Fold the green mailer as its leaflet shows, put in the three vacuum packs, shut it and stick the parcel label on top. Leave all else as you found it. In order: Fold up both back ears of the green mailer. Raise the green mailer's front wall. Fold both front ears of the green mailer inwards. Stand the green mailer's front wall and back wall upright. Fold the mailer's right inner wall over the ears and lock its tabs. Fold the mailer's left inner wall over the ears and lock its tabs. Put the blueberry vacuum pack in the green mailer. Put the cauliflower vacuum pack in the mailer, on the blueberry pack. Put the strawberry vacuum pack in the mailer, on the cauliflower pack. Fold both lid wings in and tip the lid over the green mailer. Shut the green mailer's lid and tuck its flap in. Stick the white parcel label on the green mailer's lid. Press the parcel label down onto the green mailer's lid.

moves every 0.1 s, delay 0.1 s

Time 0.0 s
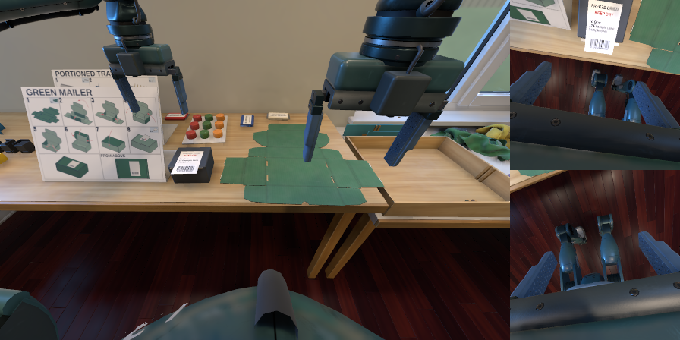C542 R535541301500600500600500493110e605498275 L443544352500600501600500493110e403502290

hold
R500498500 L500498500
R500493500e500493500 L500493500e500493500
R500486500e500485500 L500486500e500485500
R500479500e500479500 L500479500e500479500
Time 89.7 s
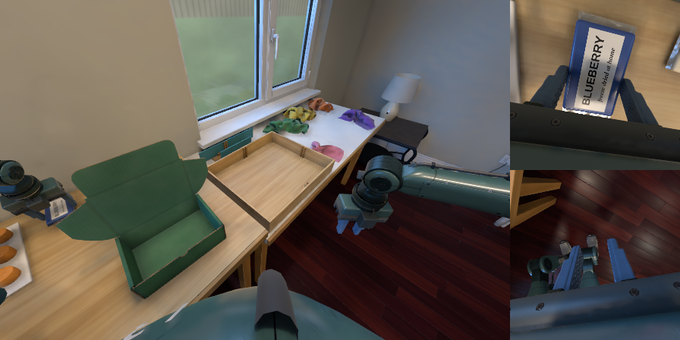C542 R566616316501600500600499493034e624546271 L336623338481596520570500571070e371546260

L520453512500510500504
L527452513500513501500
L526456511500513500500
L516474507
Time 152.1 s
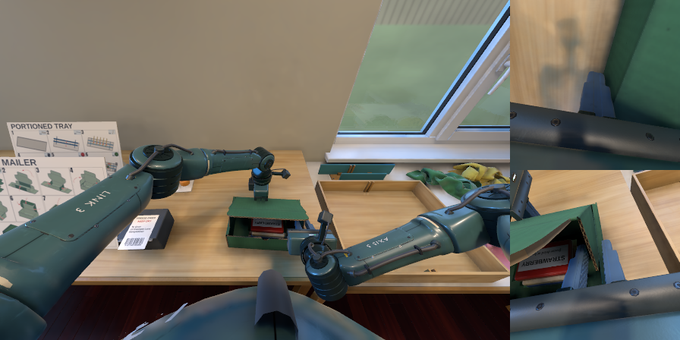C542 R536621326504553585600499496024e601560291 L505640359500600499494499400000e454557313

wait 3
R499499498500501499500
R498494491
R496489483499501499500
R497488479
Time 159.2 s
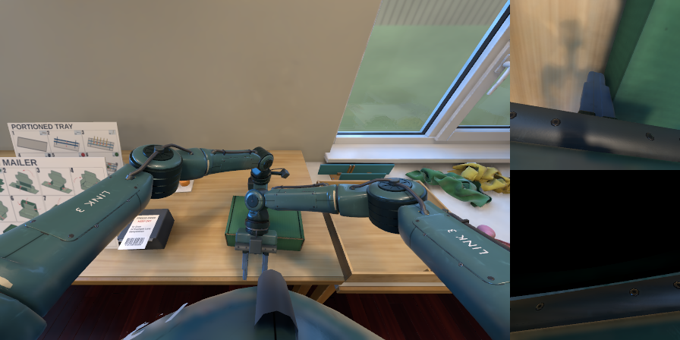C541 R500638292495575434600501493040e566567302 L505640361500600501494501400000e454557313

hold
R503503497497499499500 L500501499
R503497495503500499500 L498496502
R505486500510500499500 L498482504500501500500
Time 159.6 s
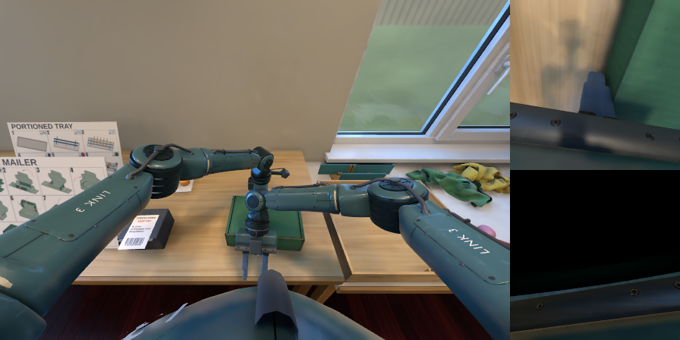C541 R500638292495576435600500493040e567566302 L505639360500600500494500400000e454557313

R509476510517500498500e517465507 L498466506
R511472516522499498500 L500460505
R514473519522500499460 L497462503500500500526
R526477520515502503500 L482469497504500500500
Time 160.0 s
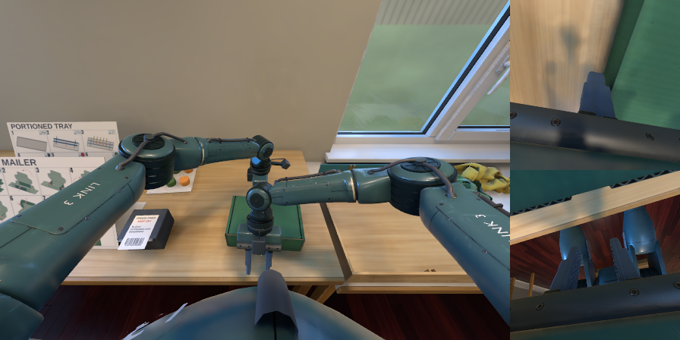C541 R503630295498589455600499493040e573554304 L504628362500600500493500400000e451550314

R540482523507503508500 L466476491508501500500e447472501
R548487525503504510500 L456482487510502499500e439473496
R549489526503504510500 L454486484510502499500e439478490
R548490527503504510500 L453490484510502499500e444482486
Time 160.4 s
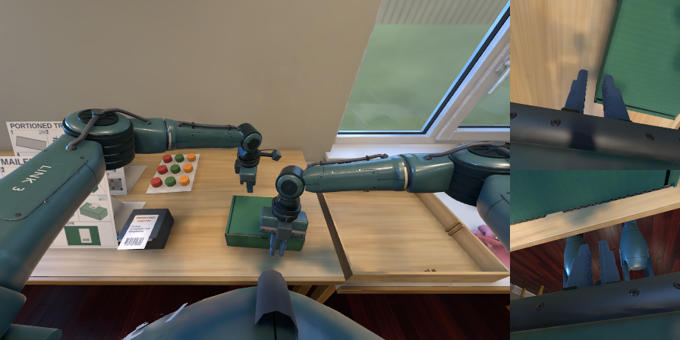C542 R518622304488594469599510490008e592546299 L493617359501600510492510401025e433539314

R547492528503504510500 L453493483510502499500e446485481
R547492530504504510500 L453495483509502499500
R547492531504504509500 L453496483509502499500
R546491532504504509500e522499478 L452497484510501499500
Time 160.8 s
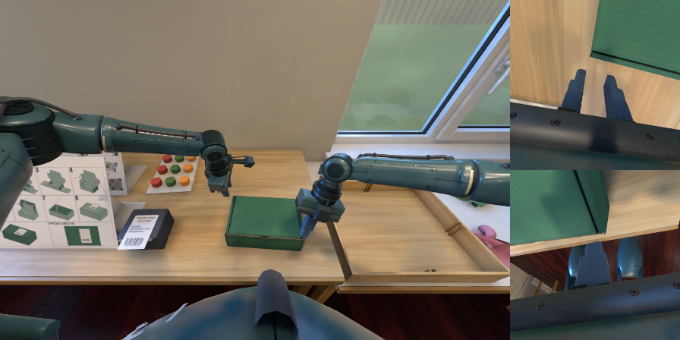C542 R537618316472593475596525485000e610545287 L473613352503597525489525404026e410533306

R545491533504504509500e518500480 L452498485510501499500
R544491533504504510500e512502486 L453500484510502499500
R544492534504504510500 L453501484510502499500
R543490535505504509500 L453500485510502499500
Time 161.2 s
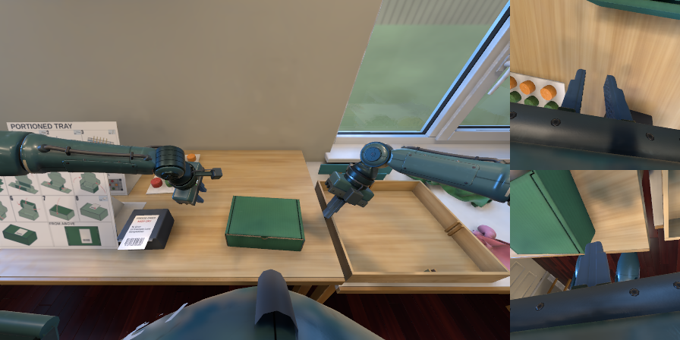C542 R556614330458589482590539481000e618546279 L454613345505592538488539409026e389533292

R543490535505504509500 L456501486509501499500
R544491534505504509500 L472501491506501499500
R542494531505504509500 L490501496
R527497519
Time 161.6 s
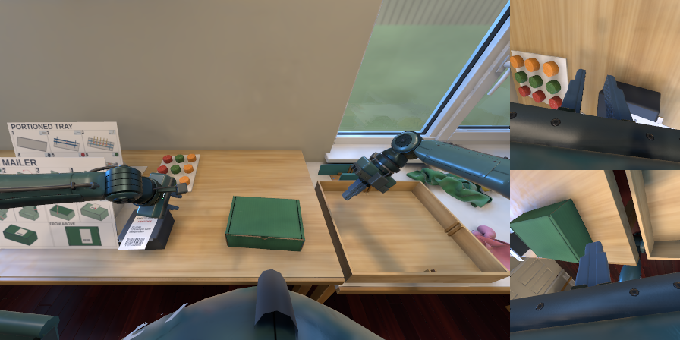C541 R574610345445583491582553479000e619549278 L437613339508587549487550414026e376537273

R510500507501501502500
hold
R499500500
hold
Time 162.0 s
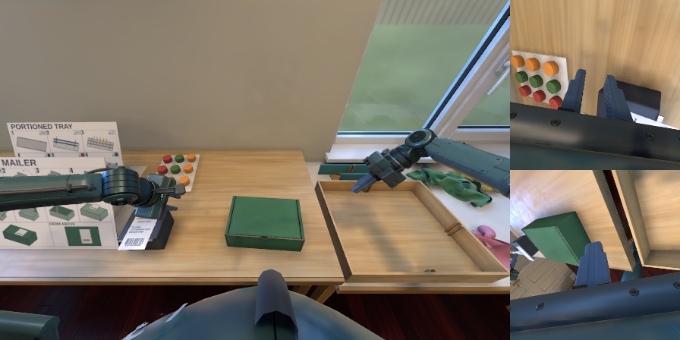C542 R581609350440580494579558479000e617551279 L437613339508587549486550415026e375538272

B499500501
B494502511
B484505528
B474507546
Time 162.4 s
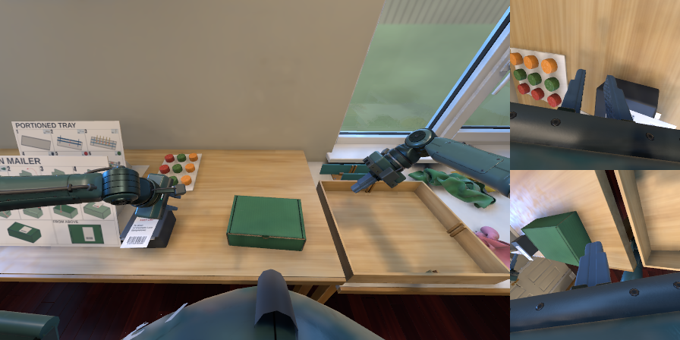C542 R580609350440580494579558479000e617550278 L437613338508587549486550414026e376537274

B468508556
L499500499 B468508555
B475507543
B486504524
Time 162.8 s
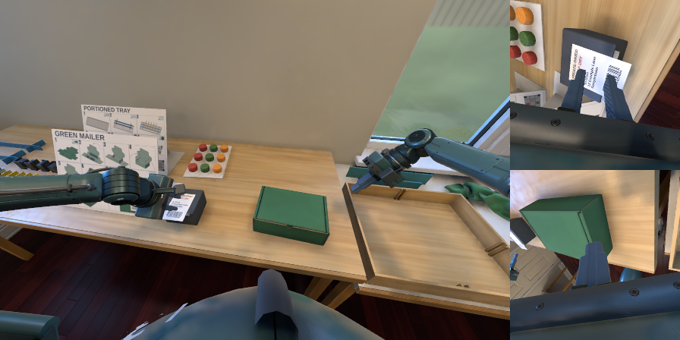C541 R581609350440580494579557479000e619550279 L437614339508587550486550415026e377538276

hold
hold
hold
hold
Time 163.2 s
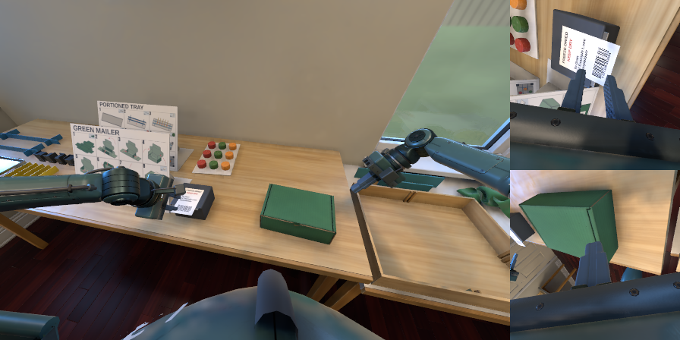C542 R580609350440580494579557479000e617550279 L437614339508587549486550415026e375538272

hold
hold
L500503500
L500515499
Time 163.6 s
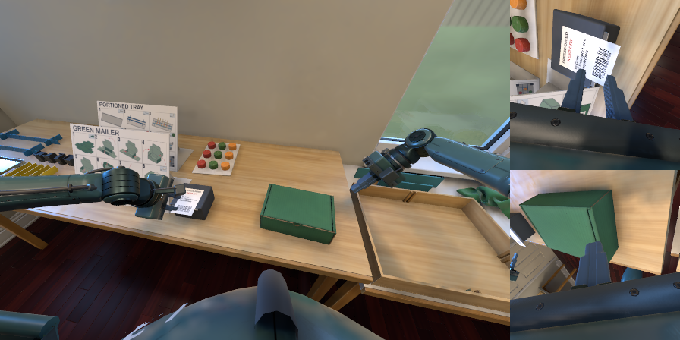C542 R581609350440580494579557479000e617550279 L437614339508587549486550414026e375538272

L501528497500499500500
L501532498
L501526501
L501515503
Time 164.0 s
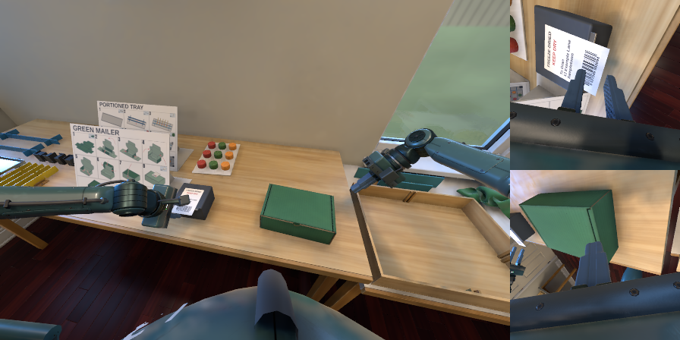C542 R581609350440580494579557479000e617550279 L437624338507587550487550414026e377541275

L500507504
L501502506
L501500509
L501495508
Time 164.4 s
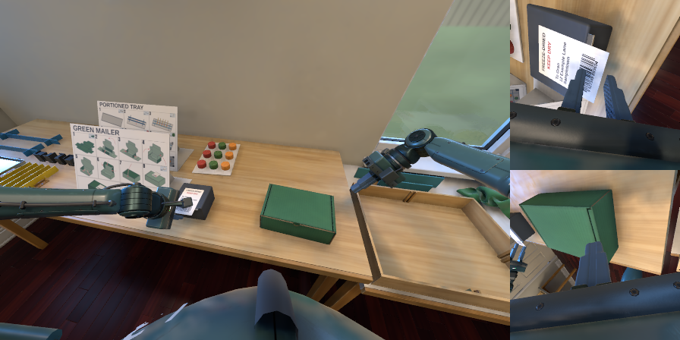C542 R581609350440580494579557479000e617550279 L437627340507587550487550414026e378542278

L501491506
L501491506
L502494508
L502495512
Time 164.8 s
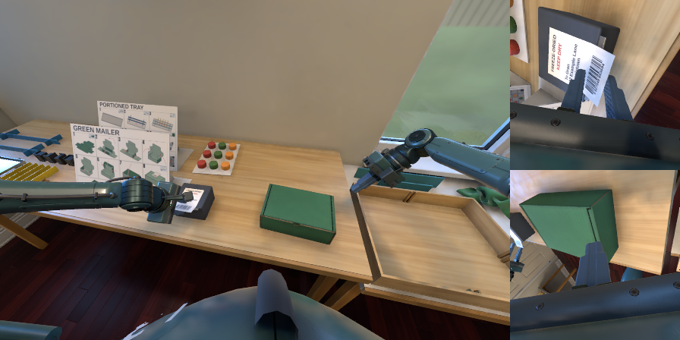C541 R581609350440580494579557479000e617550280 L438624343507587549487550414027e379541279

L503494516501500500486
L502498512
L500502501500500500477
L499504494
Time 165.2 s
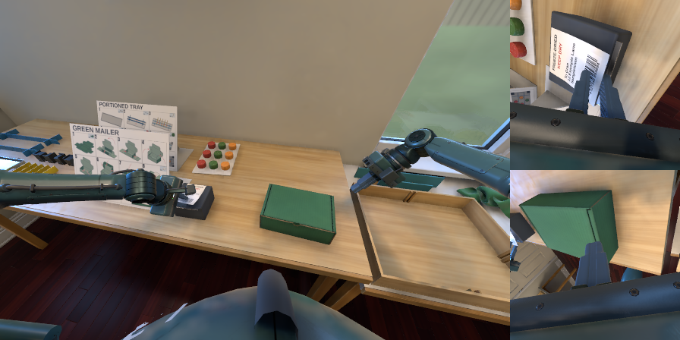C542 R581609350440580494579557479000e617550279 L438623347507587550487550414010e380540281

L499504494e499500499
L499506493e499499499
Le500500500
L499505494
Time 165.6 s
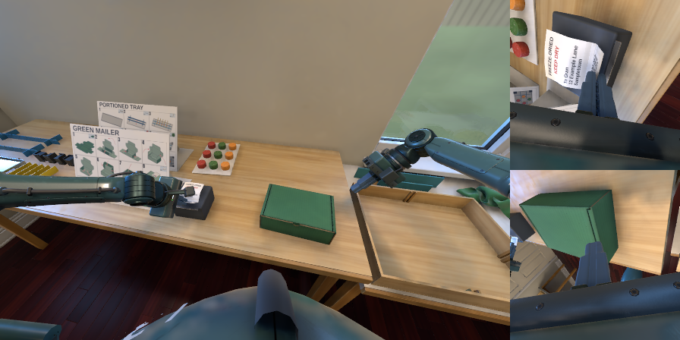C542 R581609350440580494579557479000e617550279 L438622347508585552487552416002e380540280

L499503495
L499499498
L500494501
L500486506
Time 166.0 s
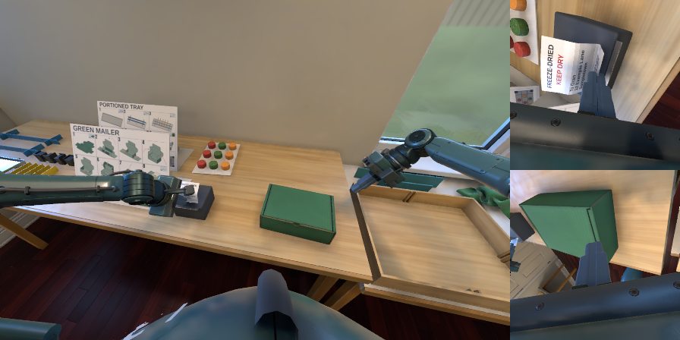C542 R581609350440580494579557479000e617550280 L438621347508586551487552415000e380540280

L502475513
L502469515
L503467516
L503464517e503483503
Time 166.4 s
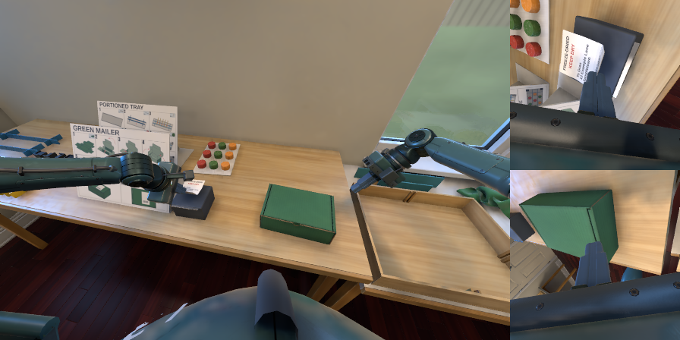C542 R581609350440580494579557479000e617550279 L439611351507586550487550414000e380536281

L503465515
L501477509
L500492503
hold
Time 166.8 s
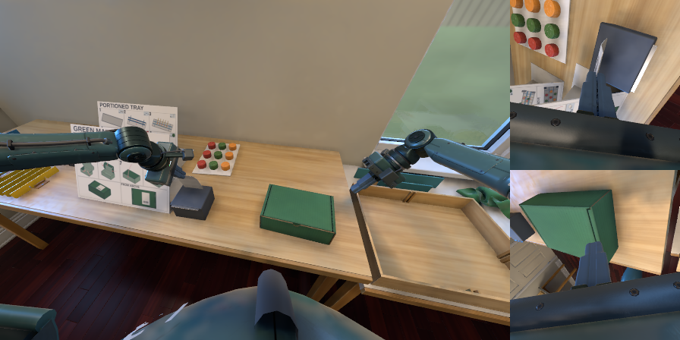C542 R581609350440580494579557479000e617551280 L440600356508587549487550414000e381531282

hold
L522497497502501500500
L543493493504502499500
L555493491505502499500e523494526
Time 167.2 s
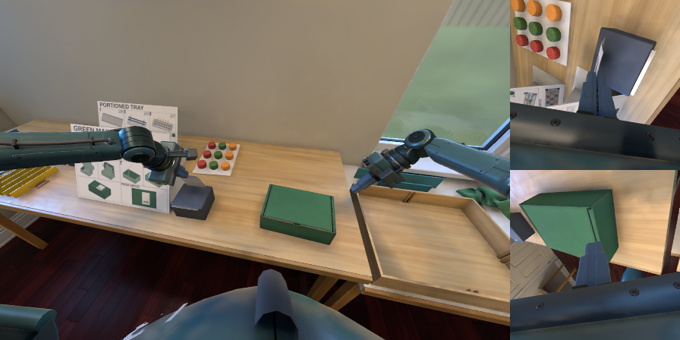C542 R581609350440580494579557479000e617551280 L446599356508586551486551415000e383531283

L554496490505501499500e527495528
L554498490505502499500e533496530
L555499490505502499500
L555499489505502499500
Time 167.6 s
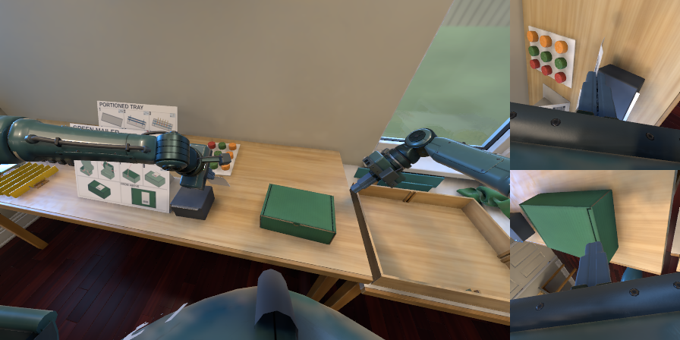C542 R581609350440580494579557479000e617550279 L468597352510582557485558420000e394528295

L554499489505502498500
L553499490505502498500
L553500490506502499500e548504523
L554500490506502499500e551503520
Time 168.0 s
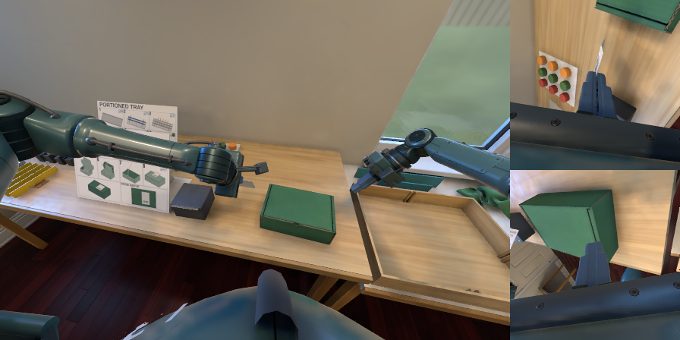C542 R581609350440580494579557479000e617550279 L491596348513577563484564425000e410530306

L554501490505502499500e552504516
L554501491505502498500
L554501492505502498500
L554504491505502498500
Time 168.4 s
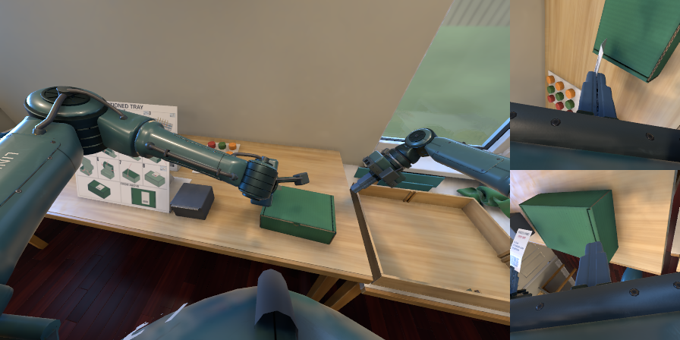C542 R581609350440580494579557479000e617550279 L513596345517571568483570431000e431532313

L554507492505502499500e555510501
L553511493505502499500
L549512495505502498500
L531509497
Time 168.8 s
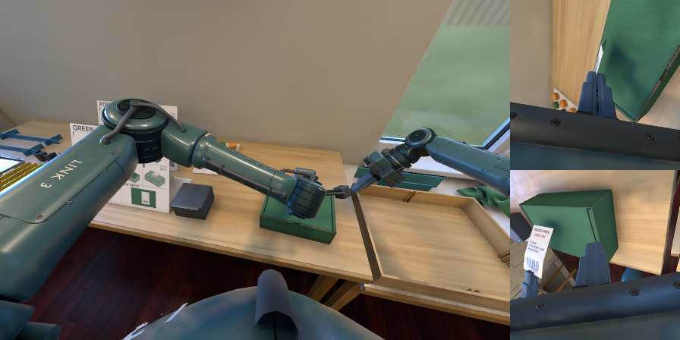C542 R581609350440580494579557479000e617550279 L536600342519566573483575436000e453536314

L511504499
hold
hold
hold
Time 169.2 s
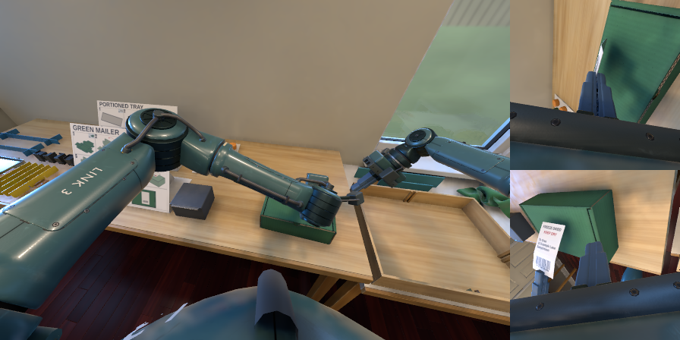C542 R581609350440580494579557479000e617550279 L541601341520564574483576438000e461540313

hold
L499504504501499500500
L498509506
L499512506500499500500
L500512503
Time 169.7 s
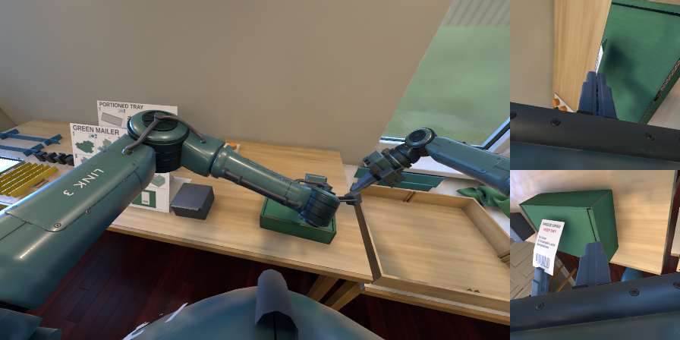C542 R581609350440580494579557479000e617550279 L541603343520564574484577438000e461541313

L499514496
R497501500 L497516489
R480505503 L496518486
R461510506 L497519487
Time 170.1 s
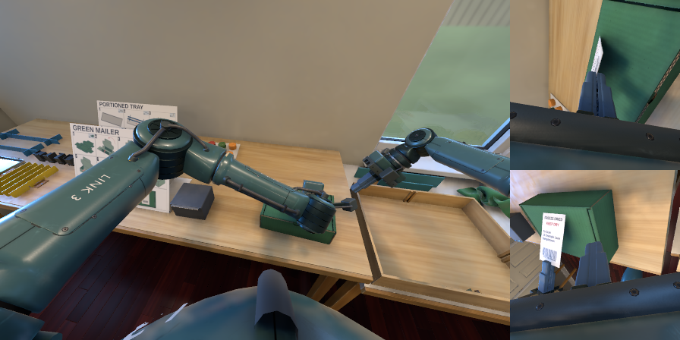C542 R580609350440580494579557479000e617550279 L540609341519564574484577438000e461545313

R451513508 L497521490e504509498
R451513508 L498521492
R453514507 L499518495
R455516506e481507516 L499515497
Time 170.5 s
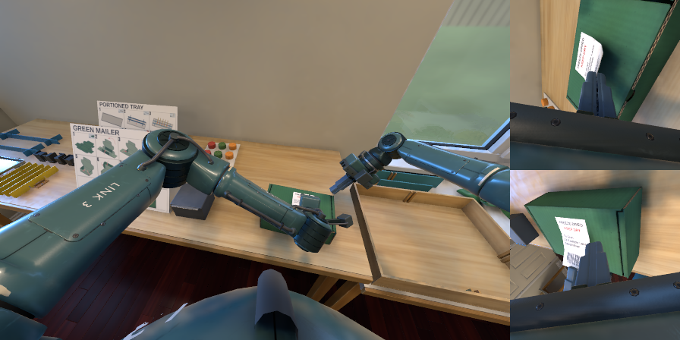C542 R562614352440580494579557479000e612553284 L539618337520564574484577438000e463550312

R458518504e482506514 L499508499
R464519502
R478517501 L500501500
R492513501 L500501500
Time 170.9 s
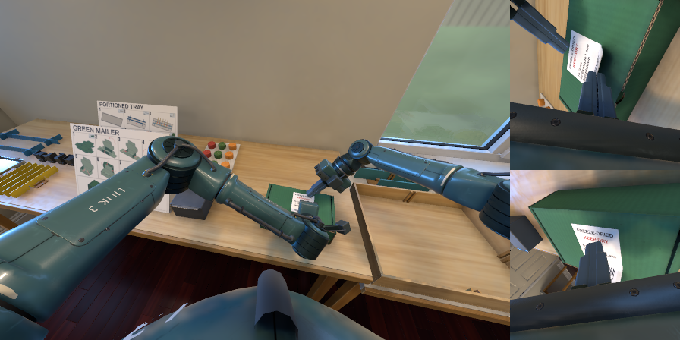C542 R545621354440580494579557479000e604557290 L539621336520564575484577439000e464552312

R500509501
R500507500 L500501500499500500514
hold
hold
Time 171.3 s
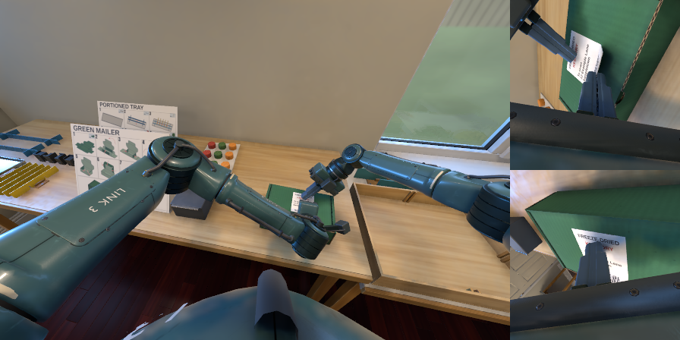C541 R543624354440580494579558479000e602559291 L539621337519564575483577438002e463552312

hold
hold
hold
L500499499
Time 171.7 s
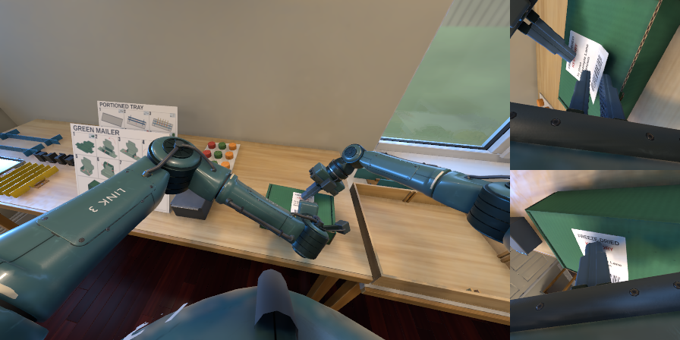C541 R543624354440580494579558479000e602559291 L539622336519564574484577438014e463552312

L498499494
L496498488
L493497477
R500505500 L489494470497499500526
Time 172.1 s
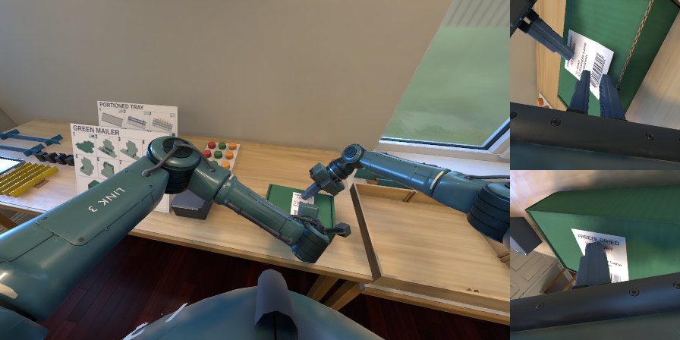C541 R543624354440580494579558479000e602559291 L538621334520564574484577438014e463552312

R500500499 L475487477484493499500e477491506
R499494496 L461481493472487498500e453483510
R496495485 L456482507472486497500e444483508
R494498476 L456489516478487498500
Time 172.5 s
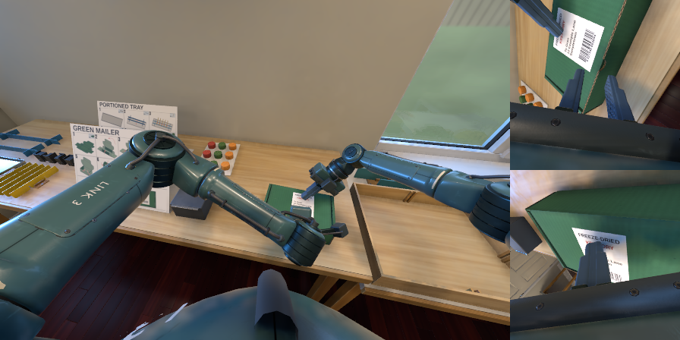C542 R543623353440580494579557479000e603558290 L528616324515578561491563423034e453549314

R496505480 L456494522482488499500
R498509491 L454496526483488500500
R499508498500499500500 L453496527483488500500
R500504499 L453496526483488500500
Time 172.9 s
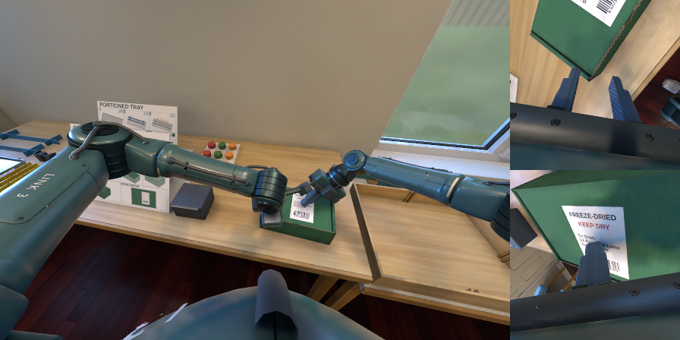C541 R541624346440580494579557479000e608558287 L510613332508592539508538408040e432546314

R499499497 L454496526483488500500
R498494493 L456496524485489500500e474496492
R495494482 L472497515490493500500e485497495
R493497473 Le494498498
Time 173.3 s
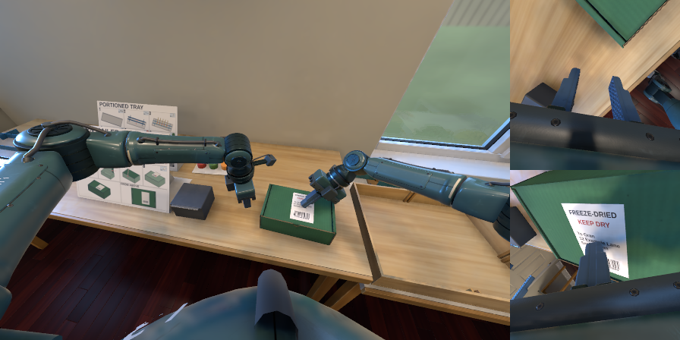C542 R541623345440580494579557480000e609557286 L490611342504599517524515404040e418544310

R495505478
R498510490 L501500500
R499508498
hold
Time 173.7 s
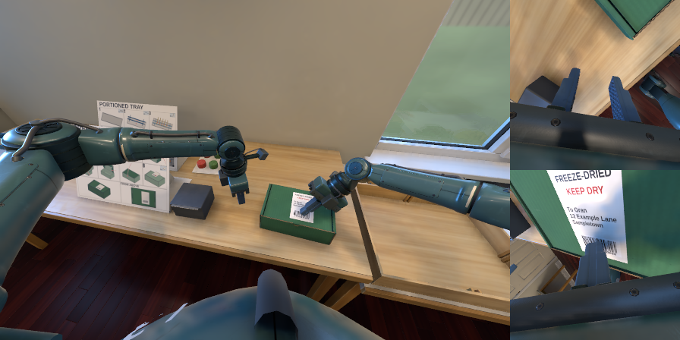C541 R539624337441580494579557480000e613557282 L488610344503599513527512404040e417544310

hold
R501481498500500500540e505488498
R505460496500500499540e511476494
R516457489501501493540
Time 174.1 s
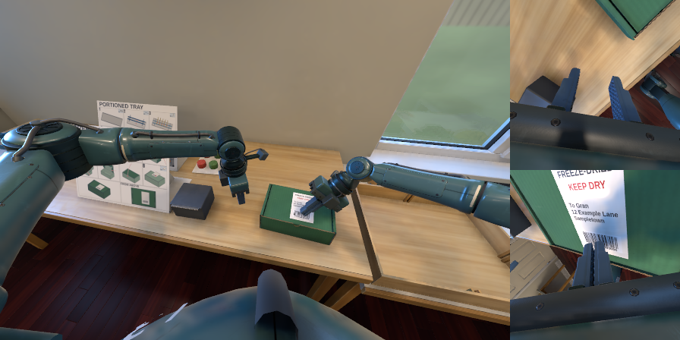C542 R539619336441580494579557480007e614556282 L488611344503599513527512404040e417544310

R529472479502502485540
R541485471503503479540
R547490466504503477500
R550492463504503476500
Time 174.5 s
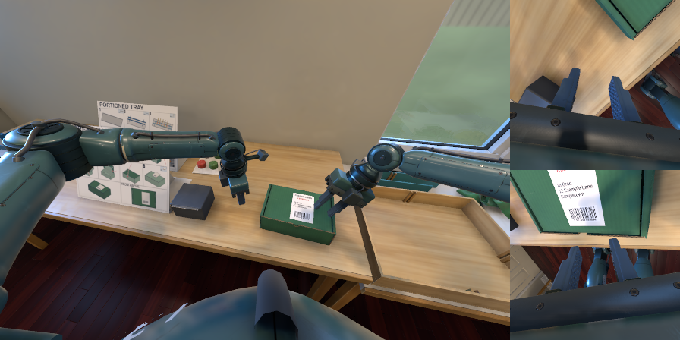C542 R552609327460592499590539479043e622544274 L488611344503599513527512404040e417544310

R551492463504503476500
R551492463504503476500
R548492465503503477500e513492467
R531495477502502485500
